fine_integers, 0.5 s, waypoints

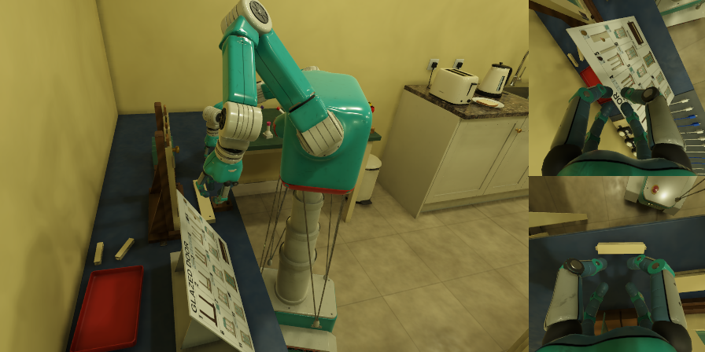R 439 -218 837, 0 0 -100, 49 87 0, 42, tips 0 -27 123, 27 0 123, 0 28 123, -28 0 123. L 274 441 1139, 30 -15 -94, -81 -56 -16, 19, tips 0 16 123, 17 0 123, 0 -16 123, -17 0 123. Base. Camera 123 1025 1585, 5 -84 -55, -99 -11 7
43915,-21784,83746,-8035,-30368,69,4169,0,-2719,12271,2744,0,12297,0,2790,12305,-2751,0,12271,27397,44112,113924,-27148,14774,-5297,1942,0,1644,12292,1675,0,12314,0,-1638,12291,-1687,0,12302,0,0,0

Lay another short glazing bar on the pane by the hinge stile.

42149,-22483,78578,-7908,-30398,69,4172,0,-2726,12270,2729,0,12292,0,2799,12300,-2758,0,12266,27408,44118,113916,-27149,14773,-5298,1931,0,1608,12279,1762,0,12313,0,-1711,12344,-1696,0,12305,10,0,5
